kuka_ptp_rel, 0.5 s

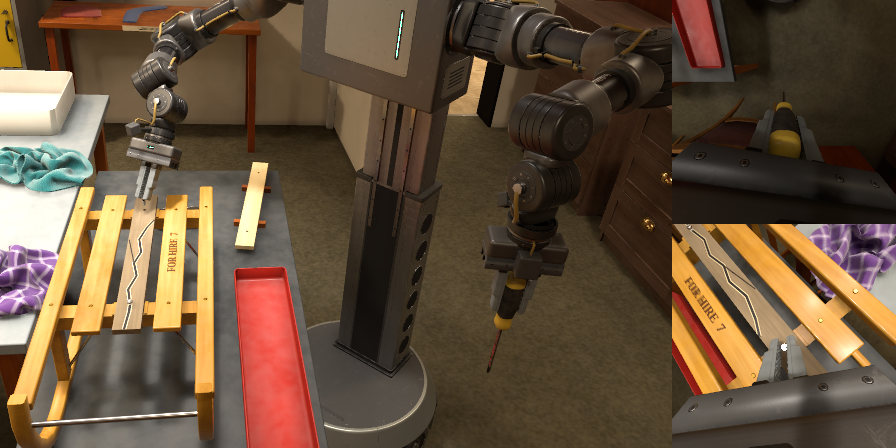R joints 15 57 -36 117 -45 -42 -95, 478 -340 964, 55 17 -82, 29 -96 0, 10. L joints 112 60 -122 87 -78 11 147, 502 527 1136, 0 0 -100, -53 85 0, 29. Torso joints 916. Base. Camera 1308 718 1744, -71 -45 -54, -58 81 8

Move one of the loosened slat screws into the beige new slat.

R: PTP_REL {A1 -9.89, A2 6.72, A3 2.00, A4 9.77, A5 5.40, A6 -12.43, A7 16.23}
R: GRIP(0.3)
L: GRIP(0.2)
